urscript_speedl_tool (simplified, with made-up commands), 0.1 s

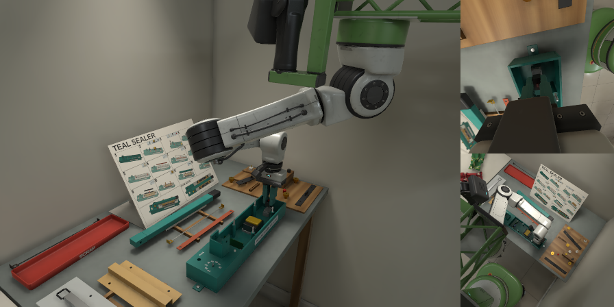R 158 553 939, 0 100 0, 84 -1 -54, 15. Base. Camera 617, 1 37 93, 100 -3 0

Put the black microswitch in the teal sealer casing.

speedl(in_tool([0.000, 0.000, 0.025, 0.00, 0.00, 0.00]), a=5)
rq_move(255)
set_base([0.000, 0.000, 0.00])
